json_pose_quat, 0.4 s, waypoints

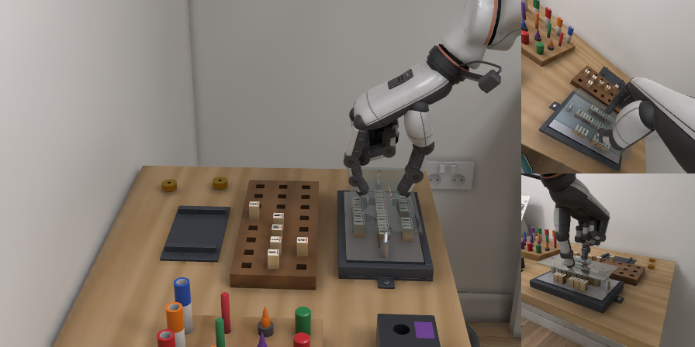R 308 -380 96, 0 -1 -100, 93 -36 1, 24, tips 21 37 176, 22 100 178, 9 64 90, -14 60 80, -31 59 73. Base. Camera 781 586 642, -25 -86 -44, -96 28 -2
{"arm": {"position": [0.308, -0.380, 0.096], "rotation": [0.005, 0.824, 0.567, -0.001], "gripper": 0.024, "thumb": [0.021, 0.037, 0.176], "index": [0.022, 0.100, 0.178], "middle": [0.009, 0.064, 0.090], "ring": [-0.014, 0.060, 0.080], "little": [-0.031, 0.059, 0.073]}, "base": [0.000, 0.000, 0.000]}

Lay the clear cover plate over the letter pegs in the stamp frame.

{"arm": {"position": [0.308, -0.380, 0.091], "rotation": [0.009, 0.823, 0.567, -0.002], "gripper": 0.008, "thumb": [0.023, 0.056, 0.171], "index": [0.024, 0.081, 0.173], "little": [-0.030, 0.059, 0.073]}}
